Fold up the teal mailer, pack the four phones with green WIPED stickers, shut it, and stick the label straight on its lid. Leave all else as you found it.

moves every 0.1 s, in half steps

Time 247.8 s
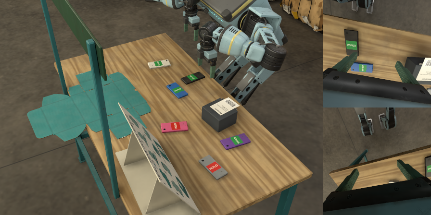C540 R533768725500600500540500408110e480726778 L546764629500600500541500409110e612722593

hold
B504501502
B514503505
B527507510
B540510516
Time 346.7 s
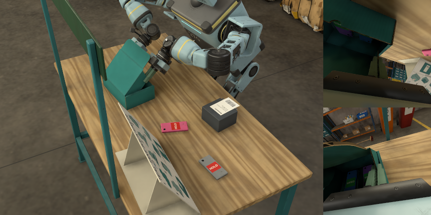C540 R442767659425547453451508587012e441704738 L471767613436563456561507421002e552717577

hold
R500500500500502500500
R504498501
R522488511
R535478523498498496504
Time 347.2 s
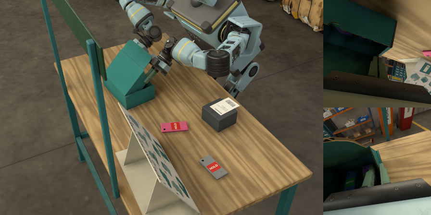C540 R444767660424546453451508587016e441704737 L471767613435561455561508421002e552718577

R522486533490494472500
R501500538481488443505e476514645
R488506538477486429500e485528671 L500502500
R491500532476484428504e501536664
R496490520476484428500e514534638
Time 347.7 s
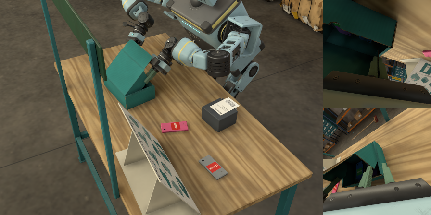C540 R446765669457566438456544578029e438708770 L471767613435561456561508421002e552718577

R498478511476484428505e521526609
R499472507475486435500
R499472504477488442500e513536554
R499474501481488446504e504558538
R499474501481488446500e499574528
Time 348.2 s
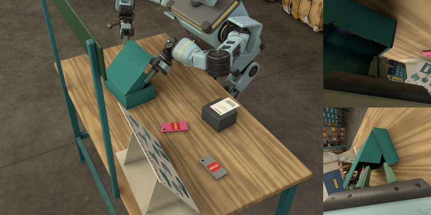C540 R446758671504563422484577562038e442718790 L471767613435561456561508421002e552718577

R499472504481488443505e501578523
R500470506480488442500e502568515
R500466506477488439500
R498464506476486436505
R496458507476484431500
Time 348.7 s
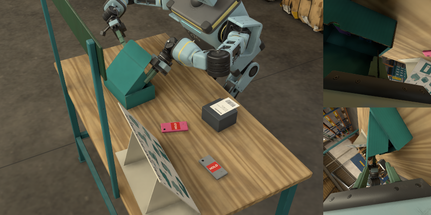C540 R445750672540534415525585546048e442736793 L471767613434561456561508421002e552718577

R501460499478486435500
R514466478480488445500
R533476451486490461482
R549490426493496481500
R548498431498500496461
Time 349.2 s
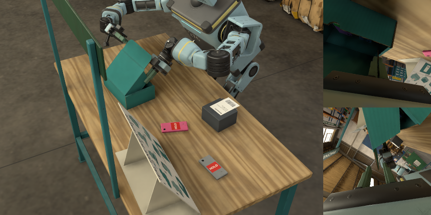C540 R450742663555500417556574537030e439747783 L471767613435561456561508421002e552718577

R528500463500500500500
hold
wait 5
R499502501
hold
hold
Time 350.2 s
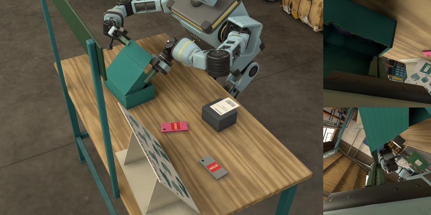C540 R453742659555499417556574536002e438747779 L471767613435561456561508421002e552718577

L500500500501500499514
hold
hold
hold
L507492507
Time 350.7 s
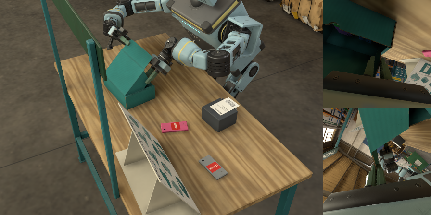C540 R453742659555499417556574536002e438747779 L472767613435562456561508421016e552718577

L527474518e506476502
L546466509500500500508
L558474471
R500506500498500509500 L548478449502510494511
R506512502486500525500 L525462460509534484500e618482476
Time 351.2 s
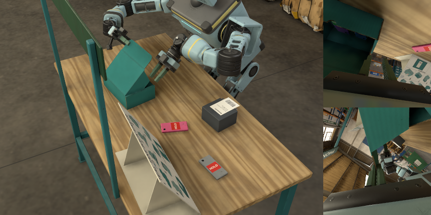C540 R453742659556499417554576536002e439748779 L483761609435563458559507419035e565715572

R507518504478502537500 L507446480514552478511e614468489
R507518504475502540500 L502438489514556475500
R506518502475500540500 L504440490513554474512
R504520501473500543500e506516502 L494440498510556471500e504494501
R503522500469502547500 L484438512507564468511e456488507
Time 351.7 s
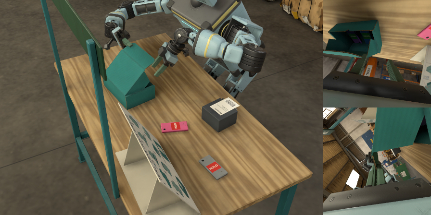C540 R455747660556500417524596516002e440753781 L484745605441581499515509402058e584709571

R500524500467502549500 L470452537504568466500e414480515
R499524499467500549500 L459476555499568465511e385476527
R497524497467500549500 L453492565495570463500e371474540
R496522496467500549500 L453496562491568465511
R493522496467502549500 L454498561485566468500
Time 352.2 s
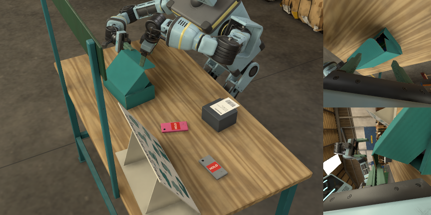C540 R455753660556500417480597487002e442761780 L473737619479595524456513411091e554703580

R493522496467502549500 L453504559481566470509
R490520494466502547500 L453510559479564473500
R488518492466502547500 L450516562477560477500e393490606
R487516491467502546500 L443522570484542485500e413496604
R487514491467502546500 L435528582493518493500e424508601
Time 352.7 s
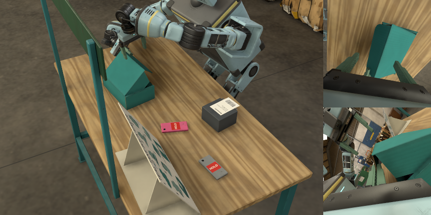C540 R453758659556501417441571461002e445768776 L459740637512599510419516444100e523701606

R490510494475500534500 L446546564
R496504496487500515500 L468564527499500501500
L489566498
L501556496500500503480
L497536497
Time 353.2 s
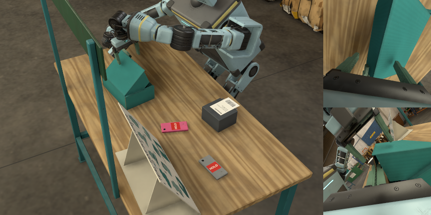C540 R451760658556501417431557454002e446771775 L452755644513599508417516446097e516709613

R501498499497502500512 L490518494
L490508494
R499500499
hold
hold
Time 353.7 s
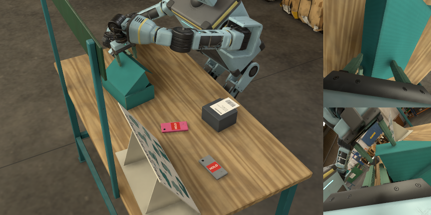C540 R452759658555500417431556454015e446771775 L450757643513599508417515446080e515710613

R499500501504500496500
R502498504508500488505
R502496507512500484500
R502496507513500482500
R497494519513500479500
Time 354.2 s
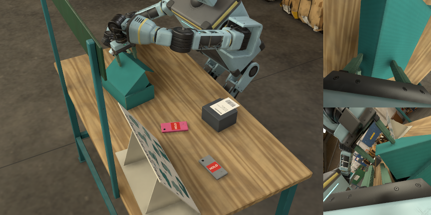C540 R452759659555500417438567459020e445769776 L450757643513599508417515446080e515710613

R487492536514500478500
R475494550512500484500
R464498556507500493496
R444504552515502495500
R419510537533508490495
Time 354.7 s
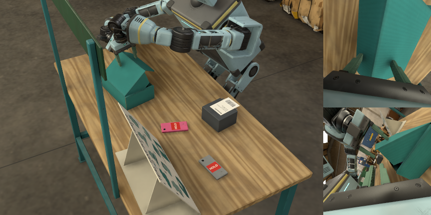C540 R444758671554503416447579468016e446764786 L450757643513599508418516446080e515710613

R403518510547512486500
R400524478553514486500e462442450
R408528453554512487500
R413528441553512488496
R424528438547512489500
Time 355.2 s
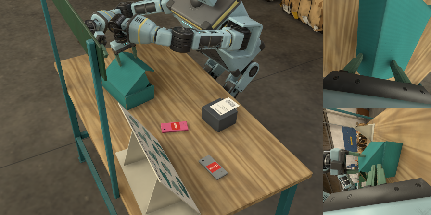C540 R418765665548535420457589514003e437751771 L450757643513599509418516446080e515710613

R433526440545512489500
R445528438541512491495
R473538428534510492500
R505548419525506496500
R535554419513504498500
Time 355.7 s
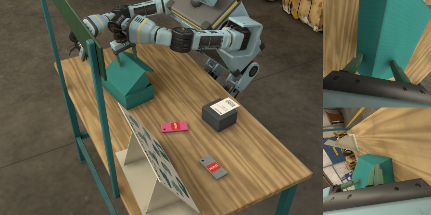C540 R408774648546556431468583546000e436743740 L450757643513599509418516446080e515710613

R555554426
R567558437501500501500
R565548448
R549544466
R527540484
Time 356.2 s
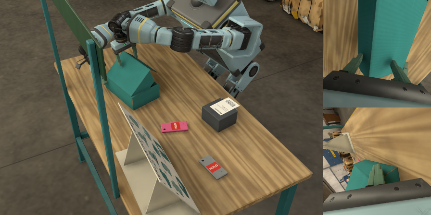C540 R422786633545558432468582548000e439749734 L451757644513599509417516446080e515710613

hold
hold
L494508498496500507486
L493518496491500513477e509494487
L493522496488498516500e517490481
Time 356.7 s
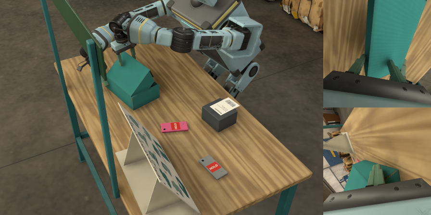C540 R422786632545558432468582548000e439749734 L450759643509599506417510445059e516710612

L500522500488500516500
L501526501488500519500
L504528501487500521500
L506528502487500521500
L506528502487500521500
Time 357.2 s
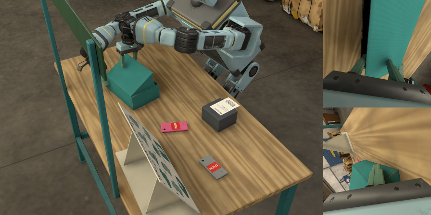C540 R422786632545558432468582548000e439749734 L451764644491599494417489445058e520708606

L506530502487500521500
L506528500488500516500
L504516498500500497500e499500501
L503502497511500478504
L503498500517502472500
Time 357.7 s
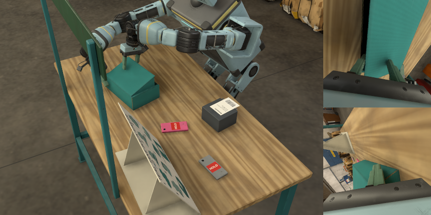C540 R422786632545558432468582548000e439749734 L452768645486599491418484445063e521707605

L506500502517502475537
L519506512509500484500
L528508517501500496500
R500500500 L526516515499500501500
L516522509499500501500
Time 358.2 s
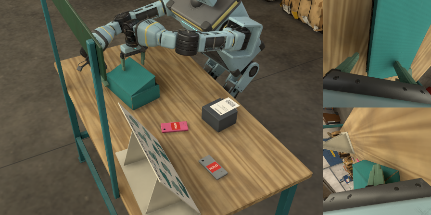C540 R422786633545558432468582548000e439749734 L456769648496600498417495445100e521709604

L507528504e499506499
L506528502499500499500e497508500
L504528501e497508500
L501528501499500501500
L500528500496500507500
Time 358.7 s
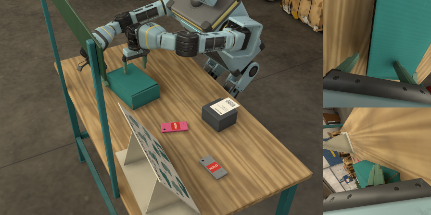C540 R422786632545558432468582548000e439749734 L457775648494600496417493445100e521711604

L500526500494500510500
L501520499495500506500
hold
hold
hold
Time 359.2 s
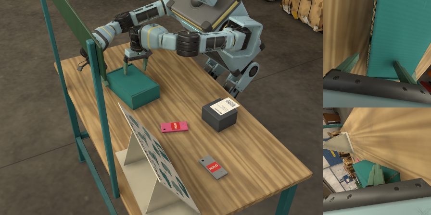C540 R423786632545558432468582548000e439749734 L457777648487599491418484445100e521710603

R476464506 L503462497
R454430513504502504510 L512414489e518456497
R458422514521508519509 L538406467501500499500
R474436514537514533510 L567434442501500501494
R485442514546518541500 L582466423501506511500
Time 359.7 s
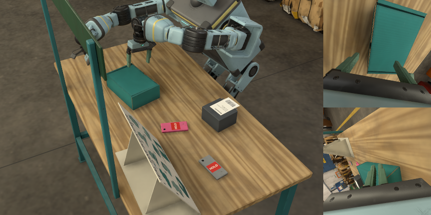C540 R414772635534572439461569561009e437735733 L465761641487599492418485445100e531702596

R490446515549518541513 L586486416498512520487e618496409
R501446514551518540500 L584494417497516527500e636504413
R511446518553520539508 L583494419498516533493
R522450517552518538500 L583494421499516534500
R526456515549516533500 L582496423499516531493
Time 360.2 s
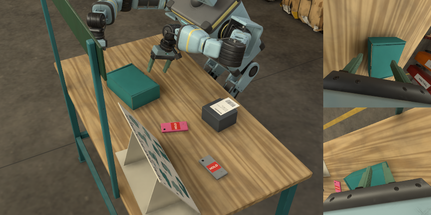C540 R416757640494597479458517589030e444711724 L488758619460592494418462457080e569707574

R520470510532512521500 L581498427500516530500
L581498430500516530492
L578498433500516530500
L577496435500516530500
L580496434500514530493
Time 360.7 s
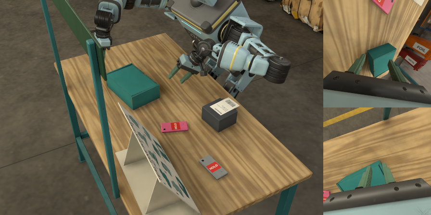C540 R418754641484598493462500592030e448706718 L510757601436577502427439469065e617726574

L585494431501516533500e657572588
Re504492498 L589492432502516534493e636574602
L589490432502516534500e604572600
L591488431501516533493e578566593
L592490432502518531500e554550578
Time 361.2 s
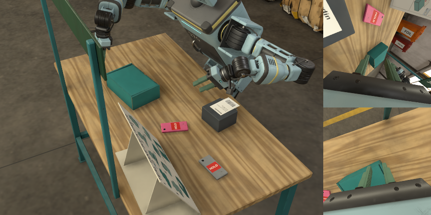C540 R418754641484598493461500592030e448705718 L534755582417553513445420477044e650745599

L588498434500516527500
L570526442500508516500
L548544457
L523530480
L505510494
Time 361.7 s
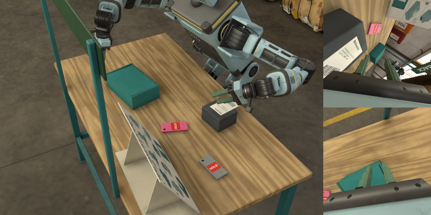C540 R418754641484598493461500592030e448705718 L551760569411542520455413480044e655752609

hold
hold
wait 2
R501500499
hold
hold
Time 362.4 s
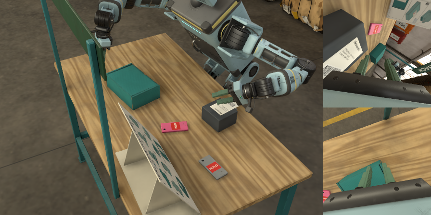C540 R418754641484598493461500592030e449705718 L551760569412542520454413480044e655752609

hold
B498500503
B493497514
B485493532
B479489547
B476488553
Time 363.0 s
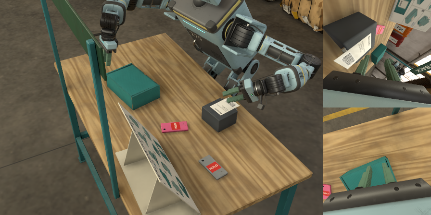C540 R428754633485599492454500589030e452705713 L566761573410542512456413477044e667752622

B478489547
B485493532
B494497513
hold
L498502497
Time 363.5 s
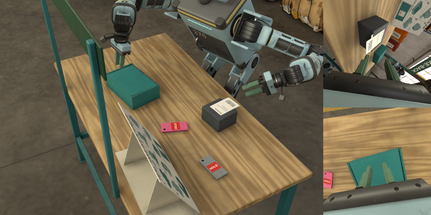C540 R441754626486598490445500584030e456705708 L584760581409542503459413472044e679752639

hold
hold
hold
hold
L500504500498500501495
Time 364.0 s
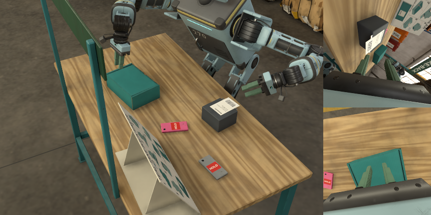C540 R441754626486598490445500584030e456705708 L584760581409542503458413472044e679752639

L495522504493498511500
L491540505486498521490
L491548505482498526500
L489548506482498526493e493546533
L476540506486498521500e492530516
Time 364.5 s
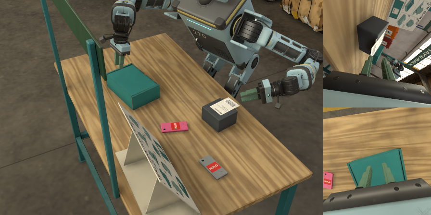C540 R441754626486598490445500584030e456705708 L582770582403526498475405483026e678762646

L464532503491498515496e489526499
L462520499e489516486
L466510499498500501478
L479504499
hold
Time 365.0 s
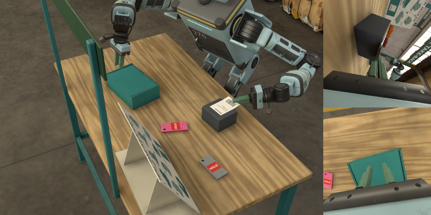C540 R441754626486598490445500584030e456705708 L573775582402519496482402488000e676766643

hold
hold
hold
L500496500502500496500
L503484500504500495500
L508462501507500492500
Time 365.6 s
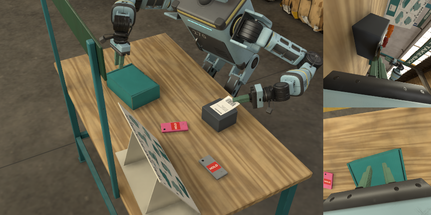C540 R441754626486599490445500584030e456705708 L573773582402520496481403487000e676764643

L514444502509500488500
L514428502511500484500
L513416500512500483500
L513412500514500479500
L508416504517500476500
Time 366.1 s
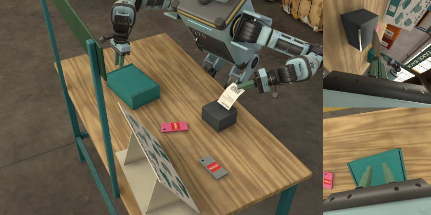C540 R441754626486599490445500584030e456705708 L577753582406535499466409477000e680750638

L466448519511500484500
L422480533504500495500
L398496541502500499500
L396498543503500498500
L399500543505500494500
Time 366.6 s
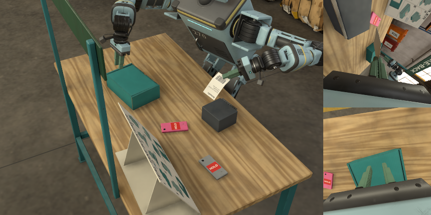C540 R441754626486598490445500584030e456705708 L558746590410543501459414471000e674739624

L399502543507500492500
L398504544508500491500
L400504545508498491500
L400506545505498494500
Re500500500 L400510545504500495500e400474426
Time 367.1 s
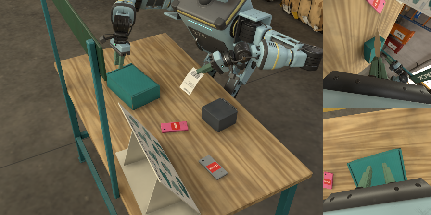C540 R441754626486598490445500584030e456705708 L531747602413550503452419466000e654730601

L400512545
L401510542502498499500
L399512543498498501500
L401510542496498505500
L401510542496498508500
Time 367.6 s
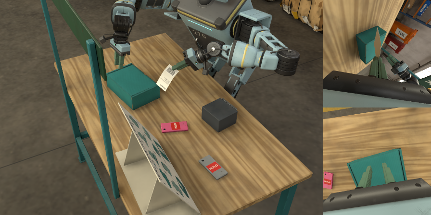C540 R441754626486598490445500584030e456705708 L503750614413550503452419466000e623725587

L398510541495498509500e380506482
L398510541491498512500
L400508545490498513500
L404510549489498516500
L409512556488498517500
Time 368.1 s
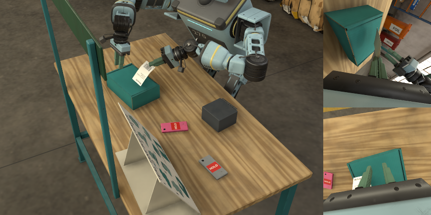C540 R441754626486598490445500584030e456705708 L475752627408540499462412472000e590731585

L416516565488498517500e392542528
L429516568488498514500e405542534
L459512545e441532525
L489506511497498502500e483512508
Le502502499
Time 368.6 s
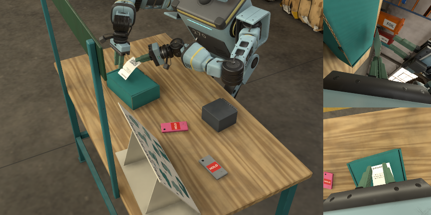C540 R441754626486598490445500584030e456705708 L460755640405531496471407479000e571740592

hold
L499500498500500500500
hold
Le499486498
Le499470498
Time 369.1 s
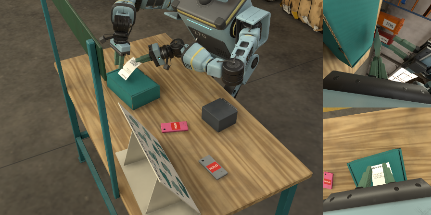C540 R441754626486598490445500584030e456705708 L460755639405530496471407479000e571739592

Le499458498
L500500500e497452500
Le497466500
hold
hold
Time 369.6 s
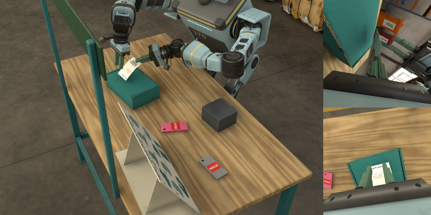C540 R441754626486599490445500584030e456705708 L461755639405530496471407479000e570730591

L500500500
hold
hold
R504508502502494499500 L499518498493500511500
R505518504503490498500 L499534498485500519500
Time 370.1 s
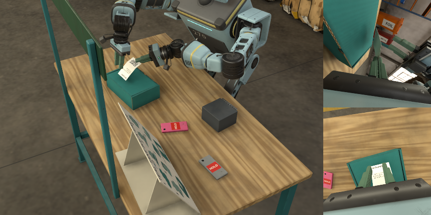C540 R441754627486599490444500583030e456705708 L460757639404527495474405481000e570733591

R504530502505492494500 L502544499484500522500
R500536500505496491500 L500540500484500522500
R500544500507500489500 L500540500491500515500e506554508
R500550500509500488500 L501536502e505534506
R500552500509500488500 L501530502e502520503
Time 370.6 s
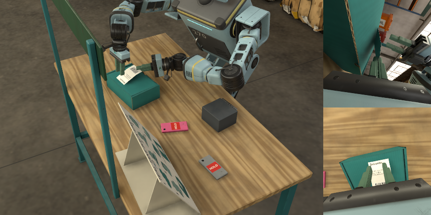C540 R441765627495600496441500581030e456712705 L461767639401513493488401491000e572749593

R500552500509500488500 L500526500
R499542498505500494500 L500512500
R499532498 L500504500
R500524500
R500518500
